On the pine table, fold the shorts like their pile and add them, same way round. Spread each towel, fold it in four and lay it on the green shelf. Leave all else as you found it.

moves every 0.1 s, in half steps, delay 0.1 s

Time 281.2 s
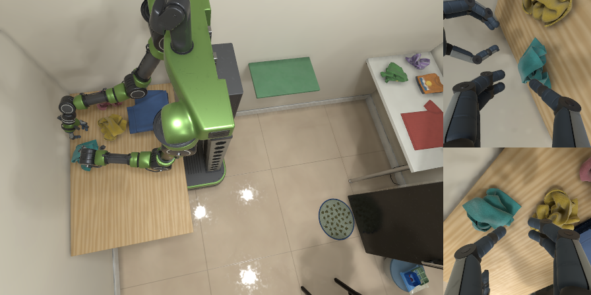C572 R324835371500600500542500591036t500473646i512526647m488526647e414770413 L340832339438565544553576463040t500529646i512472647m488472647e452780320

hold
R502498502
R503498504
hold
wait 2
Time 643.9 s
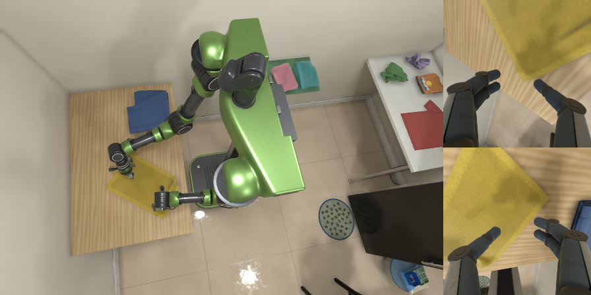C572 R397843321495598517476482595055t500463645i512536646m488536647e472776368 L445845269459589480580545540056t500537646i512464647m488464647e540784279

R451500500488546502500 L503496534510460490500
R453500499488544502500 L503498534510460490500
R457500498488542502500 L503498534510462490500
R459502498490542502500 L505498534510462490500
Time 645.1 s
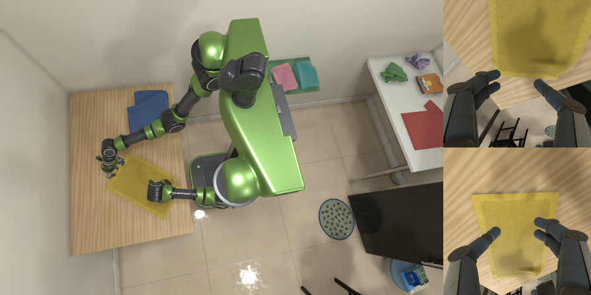C572 R378845319500600501541499591055t500463645i512536646m488536647e463772368 L447845284488597477546526585056t500537646i512464647m488464647e532785277

hold
hold
hold
hold
L502500500
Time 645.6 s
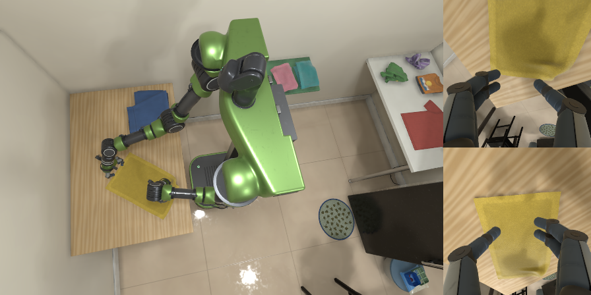C572 R377845319500600500544500590055t500463645i512536646m488536647e463772368 L447845285489597478543524587056t500537646i512464647m488464647e531785277

hold
L504500497
hold
L504500499
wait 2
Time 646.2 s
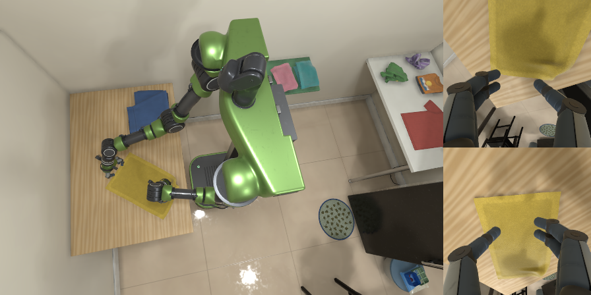C572 R377845319500600500544500590055t500463645i512536646m488536647e463772368 L447845285489597478543524587056t500537646i512464647m488464647e532785277

R502502500 L502504502
R502516500e496514499 L502516500e498518500
R502534500e496532499 L502534500e498536500
R502554502e496548499 L502554500e498550500
R500562502e496552499 L500562500e496556501
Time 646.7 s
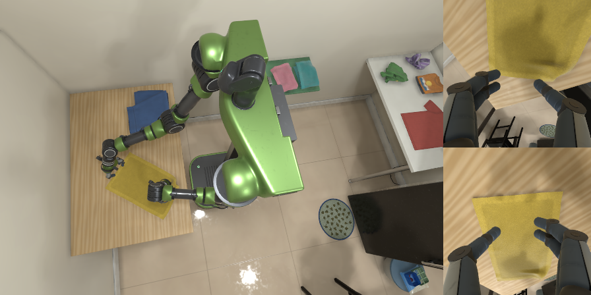C572 R377847319500600500544500590055t500463645i512536646m488536647e463774368 L447847284489597478543524587056t500537646i512464647m488464647e532786277

R500562502e496554499 L500564502e496556501
R502558500e496554499 L500560502e498556500
R502552502e498554500 L502552502e498556500
R504540501e500554500 L502538502e498554500
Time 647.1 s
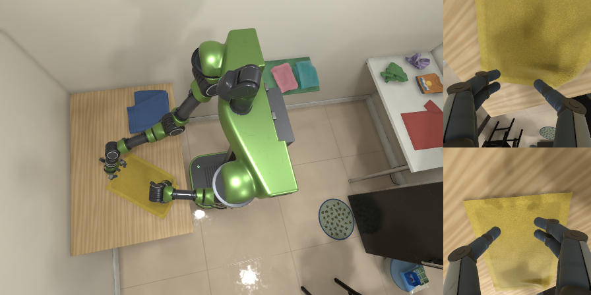C572 R377858319500600500544500590055t500463645i512536646m488536647e463782368 L447859285489597478543524587056t500537646i512464647m488464647e532795277

R502522502
L502508500
hold
hold
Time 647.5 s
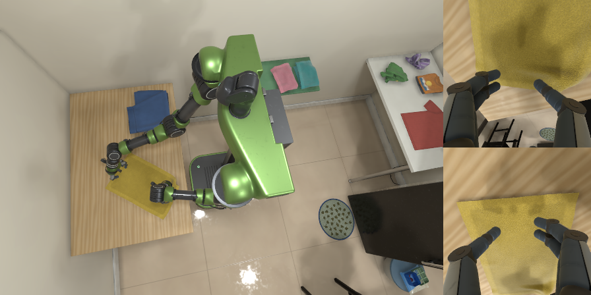C572 R377862319500600500544500590055t500463645i512536646m488536647e463789368 L447862285489597478543524587056t500537646i512464647m488464647e532802277

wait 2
R502512502 L500510502506500499500
R503524504500502500500 L500522500511500496500
R503536504502502498500 L498536500517500493500
R503542504 L498542500518500490500
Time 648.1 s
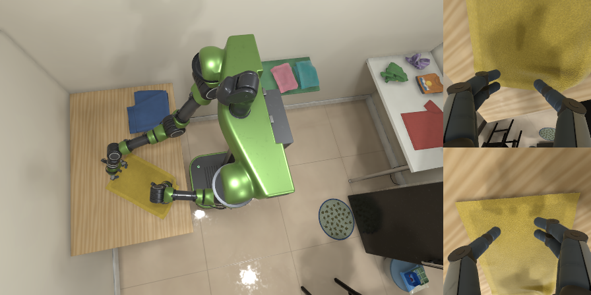C572 R377864320500600500544500590055t500463645i512536646m488536647e463789368 L447864285490598480543522587056t500537646i512464647m488464647e531802278

R503546504 L498546498518500490500
R503548504502500500500 L500546500519500492500
R502544502 L502544500517500493500
R502540502502500500500 L502540500515500493500
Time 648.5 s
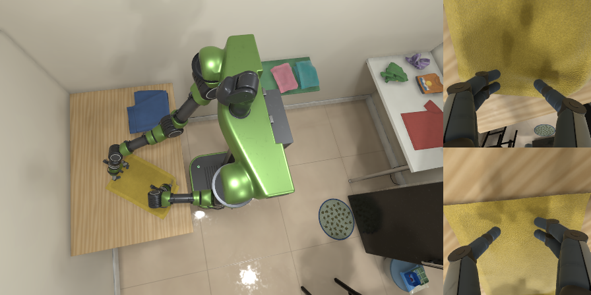C572 R377870320501600501545499589055t500463645i512536646m488536647e460787367 L447870285495599489544512589056t500537646i512464647m488464647e527802278

R504528501 L502528500
hold
Rt500499500
hold
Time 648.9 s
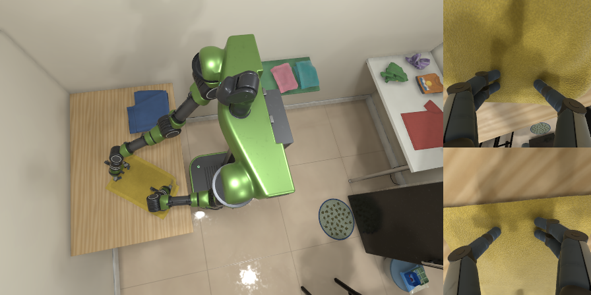C572 R377876320501600502545498589055t500464645i512536646m488536647e457785366 L447876285499600497544503590055t500536645i512464647m488464647e524802277

hold
Rt500504500i500495500m500495500 Lt500495500i500505500m500505500
hold
Li500505500m500505500
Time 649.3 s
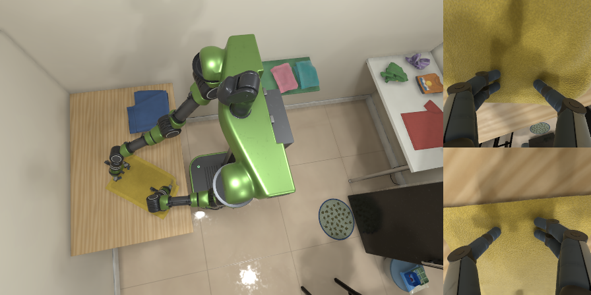C572 R377876320501600502545498589053t500464645i512535646m488535647e457785365 L447876285499600498544502590053t500536645i512465647m488465647e523802277

Rt500505500i500495500m500495500 Lt500495500i500505500m500505500
Ri500495500m500495500 Li500505500m500505500
Rm500495500 Lt500495500i500505500m500505500
Rt500504500i500495500m500495500 Li500505500m500505500
Rt500504500i500495500m500495500 Lt500496500i500505500m500505500
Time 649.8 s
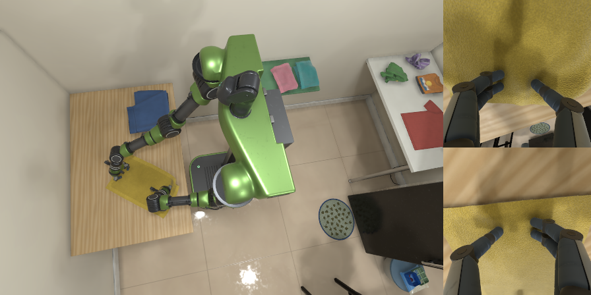C572 R377876320501600502545498589044t500468645i512529646m488529647e457785365 L446876285499600498544503590043t500532645i512471647m488471647e523802277

Rm500495500 Lt500496500i500506500m500505500
Rt500504500i500496500m500495500 Lt500496500i500506500m500505500
Rt500504500i500496500m500495500 Lt500496500i500506500m500505500
Ri500496500m500495500 Lt500496500i500506500m500505500
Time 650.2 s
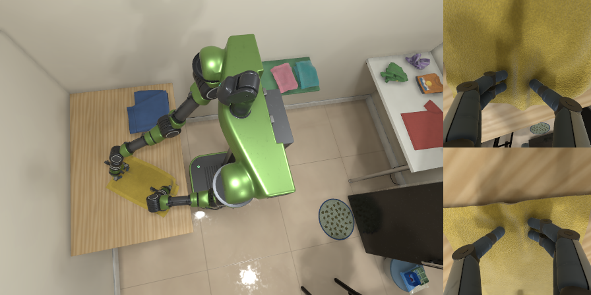C572 R377876320501600502545498589038t500471645i512525646m488525647e457785365 L446876285499600498544503590036t500529645i512476647m488475647e523802277

Rt500504500i500496500m500495500 Lt500496501i500506500m500505500
Ri500496500m500495500 Lt500496501i500506500m500505500
Rt500504500i500496500m500495500 Lt500496500i500506499m500505500
Rt500504500i500496500m500495500 Lt500495500i500506500m500505500
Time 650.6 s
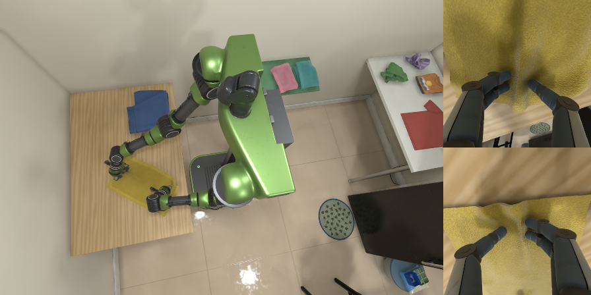C572 R377876320501600502545498589029t500474645i512521646m488520647e457785365 L446876285499600498544503590027t500526646i512483647m488481647e523802277

Ri500496500m500495500 Lt500494500i500506500m500505500
Rt500504500i500496500m500495500 Li500505500m500505500
Ri500496500m500495500 Lt500495500i500506500m500505500
Rt500504500i500496500m500495500 Lt500495500i500506500m500505500
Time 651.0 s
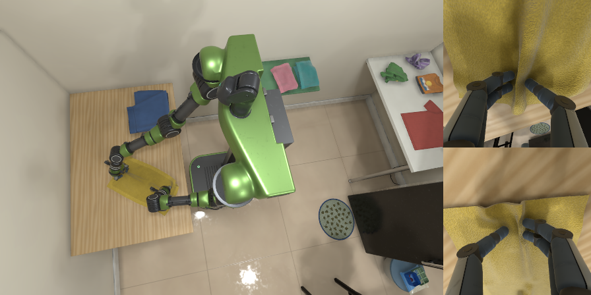C572 R377876320501600502545498589021t500478645i512517646m488515647e457785365 L446876285499600498544503590017t500521646i512488647m488487647e523802277

Ri500496500m500495500 Lt500495500i500506500m500505500
Rt500503501i500496501m500495500 Lt500495500i500506499m500505500
Rt500503501i500496501m500495500 Lt500495500i500507499m500505500
Rt500504500i500496500m500495500 Lt500499500m500505500
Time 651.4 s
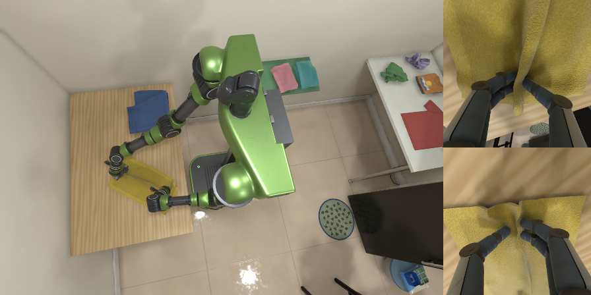C572 R377876320501600502545498589015t500481645i512513647m488511647e457785365 L446876285498600497544503590007t500517646i512493647m488492647e524802277

Rt500505500i500494500m500494500 Li500504499m500505500
Rt500505500i500494500m500493500 Li500501499m500506500
Rt500502500i500494500m500498499 Lt500498499i500503498m500501499
R504508501t500499500i500493499 Lt500486495i500512495m500509495
